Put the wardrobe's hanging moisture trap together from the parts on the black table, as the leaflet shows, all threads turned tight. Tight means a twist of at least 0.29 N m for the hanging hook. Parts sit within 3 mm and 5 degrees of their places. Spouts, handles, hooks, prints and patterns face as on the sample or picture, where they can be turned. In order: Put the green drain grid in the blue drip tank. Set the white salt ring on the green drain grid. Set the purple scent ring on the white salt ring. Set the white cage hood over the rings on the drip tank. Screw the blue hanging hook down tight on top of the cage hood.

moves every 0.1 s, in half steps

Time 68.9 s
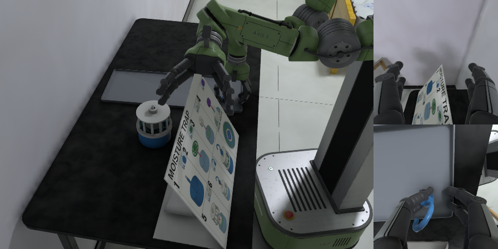C544 R536699495500600500599500484024t517488651i518529647m482531646r482460646e601647535 L501620395481526405402500520126t518574647i518426647m482426647r482574647e589615445

Rr500493499
Rt500494501i500504500r500503500
Rr500507500
hold
hold
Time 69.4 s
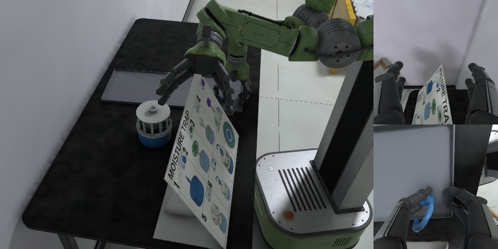C544 R536699495500600500599500484027t517486651i518529646m482531646r482461645e601647535 L501620395481526405402500520126t518574647i518426647m482426647r482574647e589615445

hold
hold
R499502504
R495502505500502498500
R493502505500514498500r500502501
R490500503500530500500
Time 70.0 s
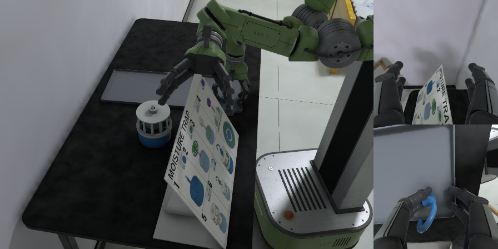C544 R534699495500600500597500477031t517485651i518532647m482531646r482462646e600646534 L501620395481526405402500520126t518574647i518426647m482426647r482574647e589615445

R490500501500536500500
R494500501500530500500
R498500500500516500500
hold
hold
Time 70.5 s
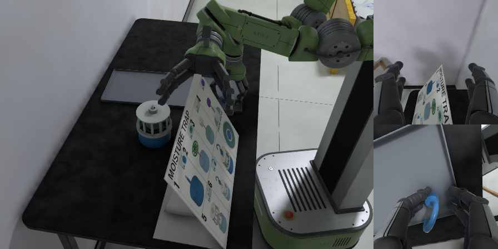C544 R533699495500600500592500461032t517484651i518532647m482531646r482463646e599646534 L501620395481526405402500520126t518574647i518426647m482426647r482574647e589615445

R498498500500510500500t501493495i500490500m500491500r500514500
R494496499500520500500t501489493i500493500m500494500r500512500
R490496499498526500500t501491495
R492498499498530500500t500496499r500503500
R496498499500532502500
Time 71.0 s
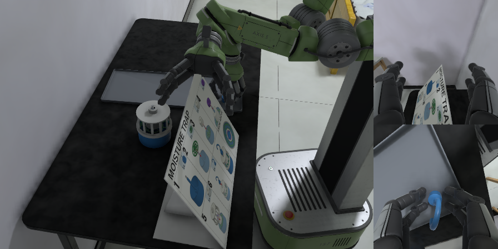C544 R531698495500600500581499442035t518474646i518525647m482526646r482475646e597645533 L501620395481526405402500520126t518574647i518426647m482426647r482574647e589615445

R498498498500532502500t500501501
R500500500500530500500
R502502500500526500500
R502504500500518500500
R502504500500510500500
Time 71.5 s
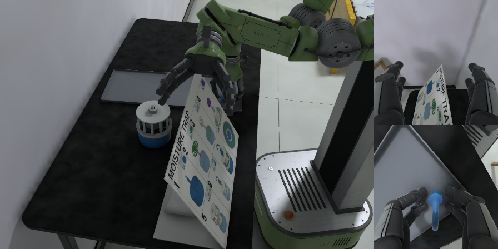C544 R530699495500600500566500425034t518475646i518525647m482526646r482475646e597645533 L501620395481526405402500520126t518574647i518426647m482426647r482574647e589615445

R502502502500504500500
R502500500500502500500
hold
hold
Rt500502500i500497500m500498500r500502500
R500500502t500508500i500492500m500492500r500508500
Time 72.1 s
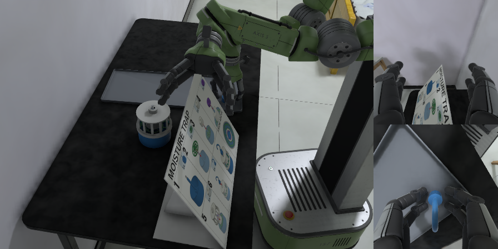C544 R530699495500600500565500424032t518476646i518524647m482525646r482475646e597645533 L501620395481526405402500520126t518574647i518426647m482426647r482574647e589615445

Rt500511500i500488500m500488500r500511500
Rt500511500i500488500m500488500r500511500
Rt500502499i500495499m500496499r500504499
Rt500507497i500489496m500490496r500510496
Rt500502500i500498500m500498500r500503500
